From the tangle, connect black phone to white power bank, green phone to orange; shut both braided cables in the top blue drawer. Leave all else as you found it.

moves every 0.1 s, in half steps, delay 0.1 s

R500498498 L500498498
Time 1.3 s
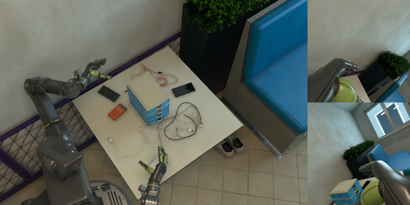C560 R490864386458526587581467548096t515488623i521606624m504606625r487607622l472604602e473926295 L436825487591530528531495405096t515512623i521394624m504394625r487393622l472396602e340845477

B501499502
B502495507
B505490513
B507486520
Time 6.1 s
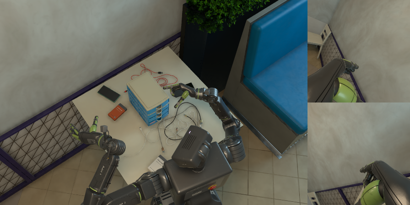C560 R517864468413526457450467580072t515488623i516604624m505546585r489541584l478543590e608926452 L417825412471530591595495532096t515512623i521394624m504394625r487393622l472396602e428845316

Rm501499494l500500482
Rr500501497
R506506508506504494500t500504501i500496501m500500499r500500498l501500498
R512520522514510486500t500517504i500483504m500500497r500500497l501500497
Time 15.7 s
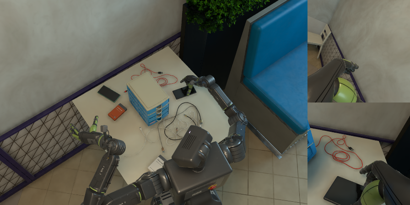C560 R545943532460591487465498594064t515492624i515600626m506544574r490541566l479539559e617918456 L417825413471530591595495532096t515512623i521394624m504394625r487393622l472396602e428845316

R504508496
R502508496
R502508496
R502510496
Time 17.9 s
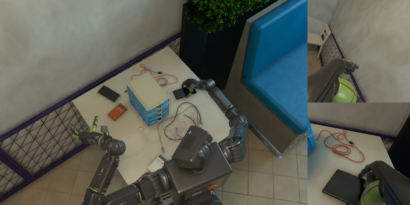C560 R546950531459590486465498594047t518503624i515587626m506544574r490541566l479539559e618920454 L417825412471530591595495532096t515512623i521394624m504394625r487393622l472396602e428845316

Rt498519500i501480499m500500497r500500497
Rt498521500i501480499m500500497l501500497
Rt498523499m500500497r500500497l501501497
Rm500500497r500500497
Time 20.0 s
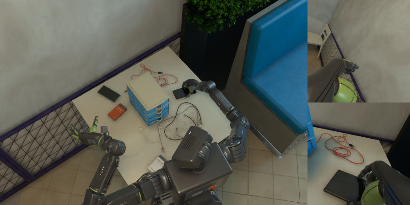C560 R546949531458590492465492593041t518506625i516581625m506544566r490541559l479541553e620922452 L417825412471530591595495532096t515512623i521394624m504394625r487393622l472396602e428845316

R500514502496500494500t500499500i500501500r500499501l500500501
R500512502496500492500t500497500i500504500m500499500
R500512500494500492500t500496500i499507500
R500512500494500492500t499489500i499518500m500500503r500500502l500500502
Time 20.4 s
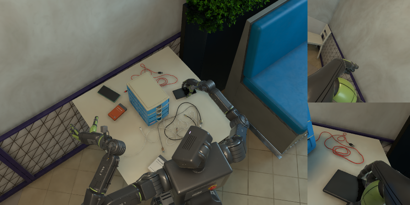C560 R546949531460591491465494593044t518504625i517581625m506544567r490541560l478541554e619921453 L417825412471530591595495532096t515512623i521394624m504394625r487393622l472396602e428845316

R500510502494500492500t498492500i498521499m500500505r500500502l500500502
R500512502t498497500i498521498m500500506l500500503
R500514500i498513497m500500504r500500502
Ri498506498m500500503r500500502
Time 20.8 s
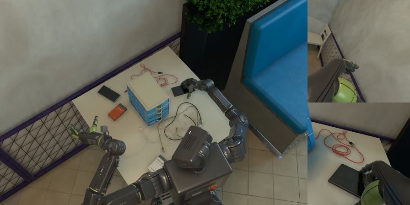C560 R546950531463592490465496593061t516496625i516602625m506543572r490540562l478541556e618920454 L417825412471530591595495532096t515512623i521394624m504394625r487393622l472396602e428845316

R502514498i498502499r500500502l500500501
Rt500510500i499485502r500500503l501498503
Rt499511500i499483502
Rt499511500i499482502
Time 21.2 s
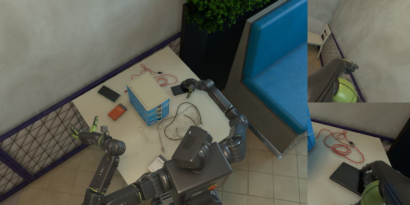C560 R546950531463592490465496593058t516500625i516602624m506543574r490540565l479539559e618920454 L417825412471530591595495532096t515512623i521394624m504394625r487393622l472396602e428845316

R502514498t499510500i499484501
Rt499500500i499495501
Rt499503500i499492501m500500499r500500499l500500499
Rt500508500i500488502m500500497r500500497l500500497
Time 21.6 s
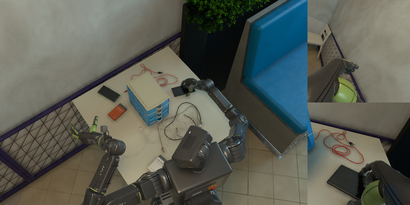C560 R546950532463592490465496593045t516509625i516594625m506543574r490540566l479539560e618920454 L417825412471530591595495532096t515512623i521394624m504394625r487393622l472396602e428845316

Rt500516498i500480500l501500497
Ri500480500m500500497r500500497
Rt500509499m500500497r500500497l501501497
Rm500500497
Rm500500497r500500497
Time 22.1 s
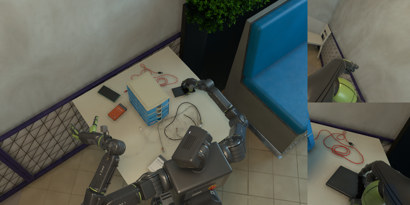C560 R546950532463592491465495594035t516516624i516590625m506543570r490540562l480539557e618920454 L417825412471530591595495532096t515512623i521394624m504394625r487393622l472396602e428845316

Rm500500497r500500497l500500498
Rm500500497l500500498
Rm500500497r500501497l500500498
Rm500500497l500501498
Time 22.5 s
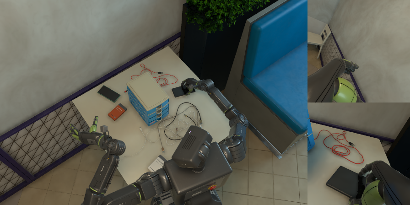C560 R546950532463592491465495594036t515516624i516590625m507544566r491540559l479540553e618920454 L417825412471530591595495532096t515512623i521394624m504394625r487393622l472396602e428845316

hold
R502510496t500506499i499485500m500501500r499500500
R502500498t500499500i499490500m500500504r499499502l501499503
R500492502t500485501i499503501m500500509r500499506l501499507
R500490502t500478500i499512500m500500509l500499506e490498504
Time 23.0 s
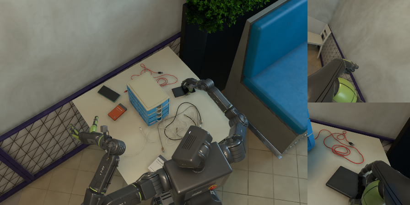C560 R546949532463592490465496593036t515515624i515589625m507544565r490541557l479540552e618920454 L417825412471530591595495532096t515512623i521394624m504394625r487393622l472396602e428845316

R500490502t500478499i500515499
R500492502t500488499i500510498m500500503r500500502l500500502
R500490504i500502499r500500502
R500490504t500501500
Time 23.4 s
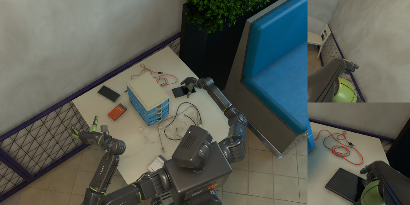C560 R546948532464593489465498593065t515493624i515601625m507544573r490540563l479539558e616919455 L417825413471530591595495532096t515512623i521394624m504394625r487393622l472396602e428845316

R500490504i500501500r500500502l500500501
R500490502
hold
R500496500
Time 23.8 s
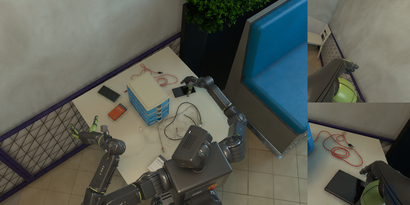C560 R545946533464593488465498594064t515493624i515600626m507543574r490540565l479539560e616918456 L417825413471530591595495532096t515512623i521394624m504394625r487393622l472396602e428845316

hold
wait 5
R502500498
hold
hold
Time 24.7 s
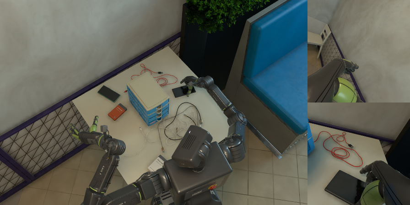C560 R545946533464593488465498593065t515492624i515601625m507543574r490540566l479539560e616918456 L417825413471530591595495532096t515512623i521394624m504394625r487393622l472396602e428845316

hold
R500510500498508506500t500501500i500499500
R500524500498514510500
R500528500498510508500
R500524500
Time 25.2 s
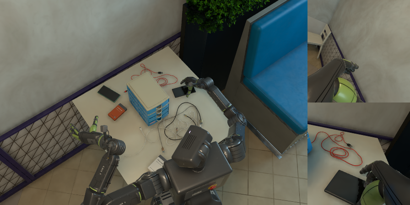C560 R545947533461591489468498595064t515493624i515600625m507543574r490540566l479539560e616920455 L417825413471530591595495532096t515512623i521394624m504394625r487393622l472396602e428845316

R500514500
hold
Rt499514500i500487500
hold
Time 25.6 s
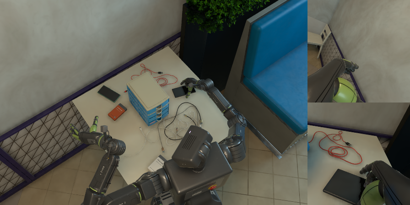C560 R545950534459590489471498596064t516493624i515600625m507543574r490540566l479539560e616921454 L417825412471530591595495532096t515512623i521394624m504394625r487393622l472396602e428845316

Rt499514501i500489500
Rt498515501i500501500
Rt498515500
Rt498508500i500495500
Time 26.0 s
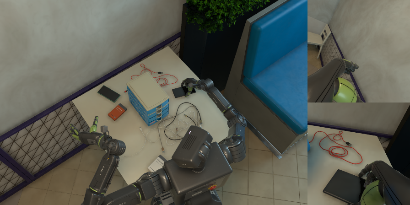C560 R545950533459590489471498596050t517501624i515588626m507543574r490540566l479539560e616921454 L417825412471530591595495532096t515512623i521394624m504394625r487393622l472396602e428845316

Rt498513500i501486500m500500497r500501498l500500498
Rt498518500i501478499r500500497
Rt498520499m500500497l501500497
Rt498521499m500500497r500500497l501501497
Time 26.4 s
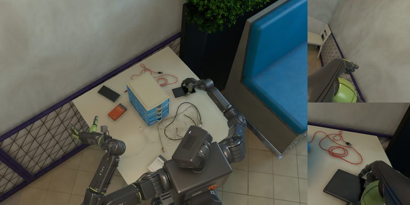C560 R545950533458590489471498596045t518504624i515587626m507543572r490540564l479539558e616921454 L417825412471530591595495532096t515512623i521394624m504394625r487393622l472396602e428845316

Rm500500497r500500497
Rm500500497l500500498
Rm500500497r500500497l500500498
R500508498
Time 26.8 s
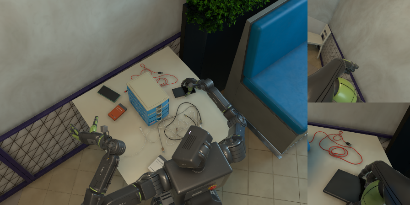C560 R545950533458590489471498596045t518505624i515586626m507544568r491540561l479540555e616921454 L417825412471530591595495532096t515512623i521394624m504394625r487393622l472396602e428845316

R500504498m500500497r499501497l500501498
R500498500
R502492500m500500497l500501498
R502482500
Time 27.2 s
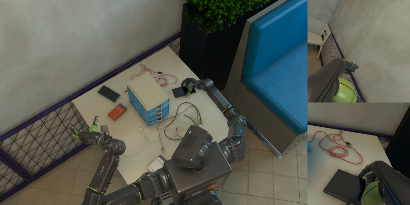C560 R545950533459590489471498596045t517505624i514586626m507544565r490541558l479541553e616921454 L417825413471530591595495532096t515512623i521394624m504394625r487393622l472396602e428845316

R500472500t500522499m500501498r500501499l500501498
R500462498
R502458498i502480498m500501499r500501499
R502458500t498494500i499506500m500499511r500499509l501497509
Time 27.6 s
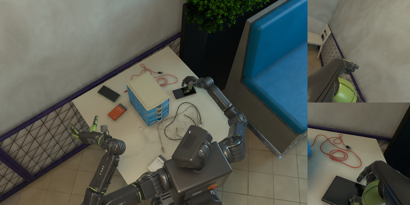C560 R544945533459590490471498596021t516522624i516571625m507544563r490542557l478542551e617919455 L417825413471530591595495532096t515512623i521394624m504394625r487393622l472396602e428845316

R502460500t498490501l501497509e496492508
R502474500i499510501r500499508
Rr500500502l500500502
Rr500500501
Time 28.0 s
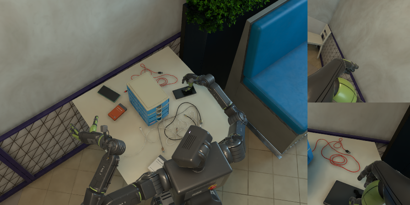C560 R545938533459591490471498596029t515516625i515577625m507543573r490540566l479539560e616917457 L417825413471530591595495532096t515512623i521394624m504394625r487393622l472396602e428845316

Rt500499500i500501500
R502500498t500487500i500513500
R502506496t500479500i500521500
R502508496
R502510496
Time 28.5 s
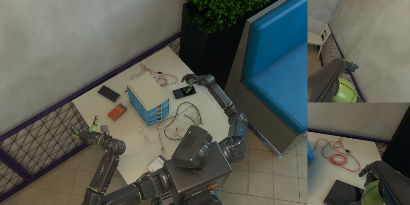C560 R545939533459591490471498596053t515501625i515594626m507543574r490540566l479539560e617917457 L417825413471530591595495532096t515512623i521394624m504394625r487393622l472396602e428845316

R502510496
R502510496500498500500i500501500
R502508498
R502508498
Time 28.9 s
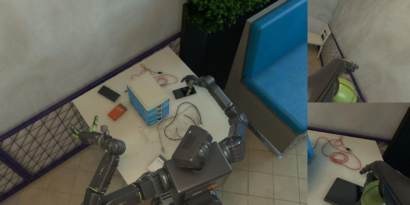C560 R545941532459591489470498595062t515494625i515599625m507543574r490540566l479539560e617918456 L417825413471530591595495532096t515512623i521394624m504394625r487393622l472396602e428845316

R502510496
R502510496
R504508496
R504508496500498500500
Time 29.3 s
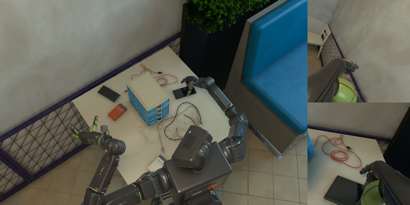C560 R545943532459591489470498595062t515494625i515599625m507543574r490540566l479539560e618919455 L417825413471530591595495532096t515512623i521394624m504394625r487393622l472396602e428845316

R502508496
R502510496
R502510496
R502510496
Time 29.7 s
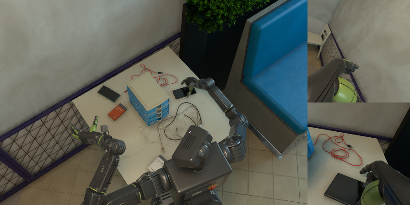C560 R546946531459591489469498595062t515494625i515599625m507543574r490540566l479539560e618920454 L417825413471530591595495532096t515512623i521394624m504394625r487393622l472396602e428845316

R502512498
R502514498
R500518498
R500520498
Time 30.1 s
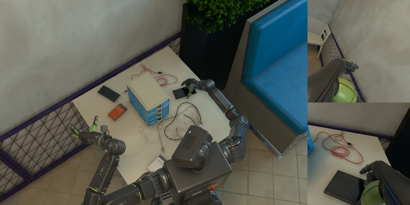C560 R546949530459591489469498595062t515494625i515599625m507543574r490540566l479539560e619921453 L417825413471530591595495532096t515512623i521394624m504394625r487393622l472396602e428845316

R500514500
hold
hold
Rt499503500i500497500
Rt499512500i500488500
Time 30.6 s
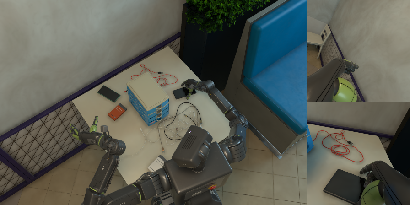C560 R546950531459590489469498595063t516493624i515599625m507543574r490540566l479539560e618921453 L417825412471530591595495532096t515512623i521394624m504394625r487393622l472396602e428845316

Ri500488500
Rt499514501i500489500
Rt499514500i500502500
R502508500t499514500
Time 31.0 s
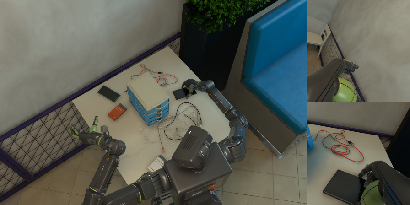C560 R546950530459590488469498595050t517500624i515587626m507543574r490540566l479539560e618921453 L417825412471530591595495532096t515512623i521394624m504394625r487393622l472396602e428845316

Rt498505500i500501500
Rt498503501i501492500r500500499
Rt498507501i501487500m500500497r500500497l500501498
Rt498511501i501486500l501500497
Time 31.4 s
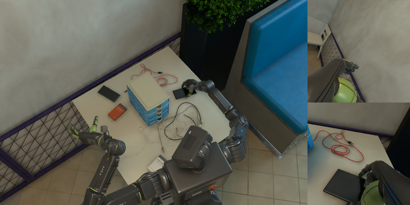C560 R546950530459590488469498595046t518504625i515588626m507543574r490540566l479539559e618921453 L417825412471530591595495532096t515512623i521394624m504394625r487393622l472396602e428845316

Ri500489500m500500497r500500497l501501497
Rt497512500m500500497r500500497l501501497
R500508498m500500497r500500497
Rm500500497r500500497l500500498
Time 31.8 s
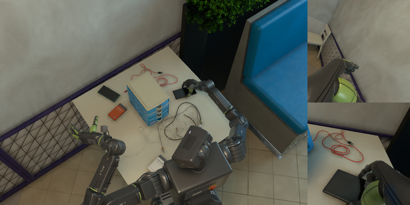C560 R546950530459590488469498595046t518504625i515586626m507543570r490540562l479540556e618921453 L417825412471530591595495532096t515512623i521394624m504394625r487393622l472396602e428845316

Rm500500497r500500497l500500498
hold
R522508500m500500497r500501497l500501498
R550508500502502500500
R570506500e542502478
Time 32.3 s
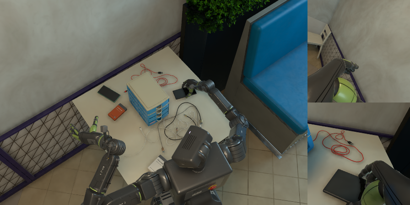C560 R546950530459590488469498595045t518504625i515587626m507544566r490540559l479540553e619921453 L417825412471530591595495532096t515512623i521394624m504394625r487393622l472396602e428845316

R576506500502502498500t495511500m500501498r500501499l500501499
R574506500500504498500
R574506498
R568506490500502500500i501489500r499501499
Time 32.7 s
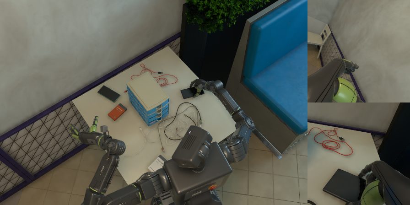C560 R561950531459591490471498596046t520505625i515587626m507544563r490542557l478542551e628920449 L417825412471530591595495532096t515512623i521394624m504394625r487393622l472396602e428845316

R564506482
R558506470
R552506458
R544506448e554494450
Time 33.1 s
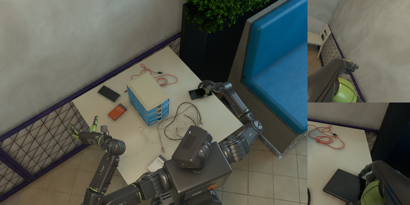C560 R574950527458590490473498596046t519505625i515587626m507545563r490542556l478542551e638918443 L417825412471530591595495532096t515512623i521394624m504394625r487393622l472396602e428845316

R540506442
R538506438502500498500
R536506438t494510500
R532506436
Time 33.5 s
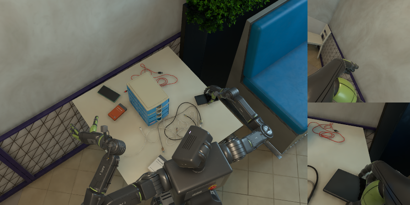C560 R583950516459591491473497596045t519505625i515587626m507545563r490543556l478542551e650915433 L417825412471530591595495532096t515512623i521394624m504394625r487393622l472396602e428845316

R528506434
R524508434e544464446
R520508432e538468446
R518508430e532474442
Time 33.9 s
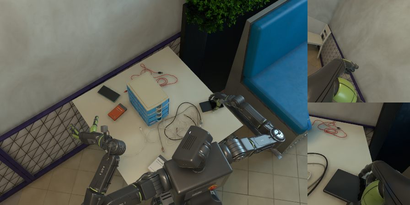C560 R589950503459591491474497596045t518505625i515587626m507545563r490543556l478542551e661907422 L417825412471530591595495532096t515512623i521394624m504394625r487393622l472396602e428845316

R518508430e524488436
R518508430e516504428
R518508430e510514424
R520508430e504518420
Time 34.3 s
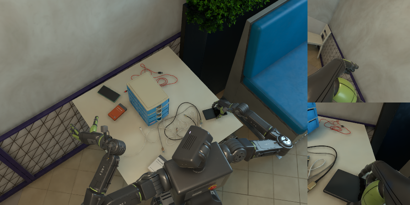C560 R592950490458591491473497596045t517505625i515587626m507545563r490543556l478542551e666903409 L417825412471530591595495532096t515512623i521394624m504394625r487393622l472396602e428845316

R520508430
R520508430
R518508432
R514508450
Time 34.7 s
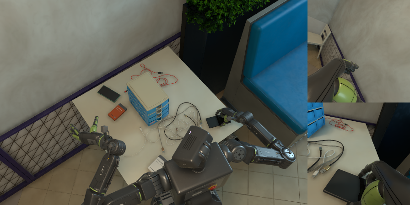C560 R596950474458590491473497596045t517505625i515587626m507545563r490543556l478542551e667906393 L417825412471530591595495532096t515512623i521394624m504394625r487393622l472396602e428845316

hold
hold
R500508500t497510500i501487500r500501500
hold
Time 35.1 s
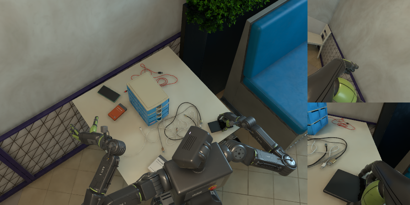C560 R598950468458590491473498596045t517505625i515587626m507545563r490543556l478542551e666906385 L417825412471530591595495532096t515512623i521394624m504394625r487393622l472396602e428845316

R498508500
R494508502 B499499498
R488508504500498500500 B498498497
R484508506 B497497495
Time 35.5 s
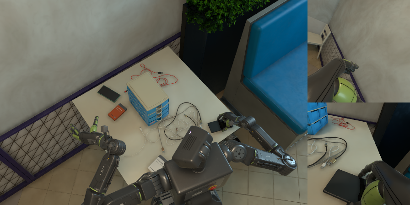C560 R598950468459590490473498596046t517505625i515587626m507545563r490543556l478542551e666906386 L417825412471530591595495532096t515512623i521394624m504394625r487393622l472396602e428845317

R480508508502498500500 B496496494
R474508510502496500500 B496495492
R470508510502496500500 B495494491
R466508514502496502500 B494493489
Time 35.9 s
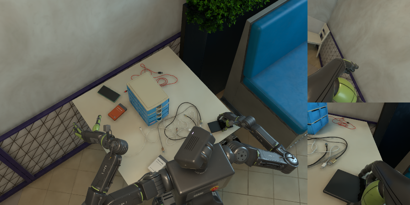C560 R598950468459591490473499596046t517505625i515587626m507545563r490543556l478542551e669907388 L421825414473530591595495530096t515512623i521394624m504394625r487393622l472396602e430845318

R462508514502496502500t499511500i501489499 B493492488
R460508516502496500500 B493492487
R456508518502494500500 B492492487
R454506518502494502500 B492491486
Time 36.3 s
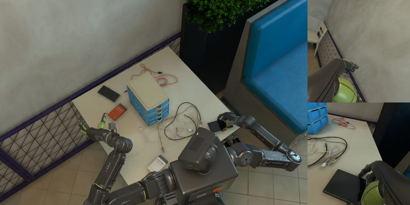C560 R598950468459591490473499596046t517504624i515587625m507545563r490543556l478542551e674907391 L427825417476530592596495527096t515512623i521394624m504394625r487393622l472396602e432845321

R452506518502494502500 B492490485
R450506520502494500500 B491490484
R450506522502494500500 B491490484
R450506520502494502500 B491490484
